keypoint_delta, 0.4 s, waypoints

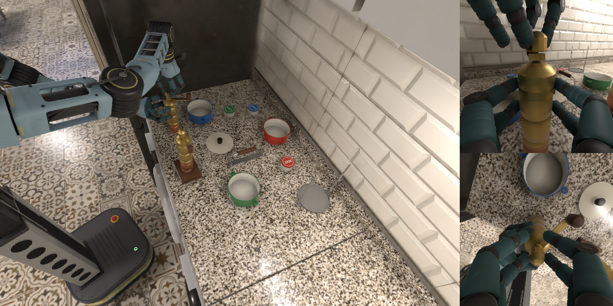R -194 601 755, 0 100 0, 80 0 -60, 17, tips 19 -17 131, 19 17 131, -19 18 131, -19 -17 131. L -209 680 739, 100 0 0, 0 0 -100, 40, tips 19 28 130, 19 -29 131, -19 -29 131, -19 28 131. Base. Camera 813, 4 79 61, 100 -5 0

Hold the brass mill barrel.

R506502485532499520467499482t500500500i500500500m500478491r500518492 L501503500500503516499503486t500475490i500540481m500540481r500461482
